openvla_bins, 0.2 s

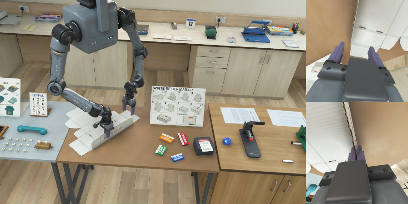R -329 240 1996, -5 81 59, 74 43 -52, 7. L -188 69 2099, -12 84 53, -76 -41 50, 75. Base. Camera 1442, 4 -80 -59

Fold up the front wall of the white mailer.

136 122 137 129 119 121 0 134 121 139 131 127 123 203 128 128 128
